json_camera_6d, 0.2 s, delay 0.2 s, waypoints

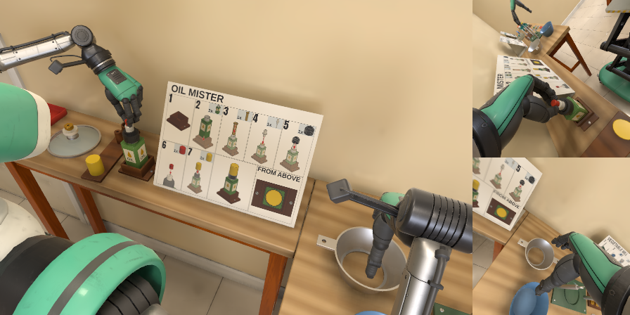R 235 140 538, -3 74 68, 43 -60 67, 96, tips 15 -12 123, 21 106 124, 4 106 125, -13 107 122, -28 104 102. L -291 -103 867, 2 72 69, -82 -38 42, 7, tips 16 -34 125, 24 -59 125, 7 -53 125, -10 -43 56, -22 -42 51. Base. Camera 705, 3 -74 -68
{"right": {"position": [0.235, 0.140, 0.538], "rotation": [-0.904, -0.309, 0.297, 0.427, -0.602, 0.675], "gripper": 0.096, "thumb": [0.015, -0.012, 0.123], "index": [0.021, 0.106, 0.124], "middle": [0.004, 0.106, 0.125], "ring": [-0.013, 0.107, 0.122], "little": [-0.028, 0.104, 0.102]}, "left": {"position": [-0.291, -0.103, 0.867], "rotation": [-0.570, 0.579, -0.583, -0.821, -0.382, 0.424], "gripper": 0.007, "thumb": [0.016, -0.034, 0.125], "index": [0.024, -0.059, 0.125], "middle": [0.007, -0.053, 0.125], "ring": [-0.010, -0.043, 0.056], "little": [-0.022, -0.042, 0.051]}, "base": [0.000, 0.000, 0.000]}

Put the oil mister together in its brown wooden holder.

{"right": {"position": [0.235, 0.140, 0.538], "rotation": [-0.904, -0.309, 0.297, 0.427, -0.602, 0.675], "gripper": 0.096, "thumb": [0.015, -0.012, 0.123], "index": [0.021, 0.106, 0.124], "middle": [0.004, 0.106, 0.125], "ring": [-0.013, 0.107, 0.122], "little": [-0.028, 0.104, 0.102]}, "left": {"position": [-0.291, -0.102, 0.867], "rotation": [-0.569, 0.576, -0.587, -0.822, -0.384, 0.420], "gripper": 0.014, "thumb": [0.015, -0.030, 0.125], "index": [0.024, -0.063, 0.126], "middle": [0.006, -0.057, 0.125], "ring": [-0.011, -0.043, 0.056], "little": [-0.022, -0.042, 0.051]}, "base": [0.000, 0.000, 0.000]}
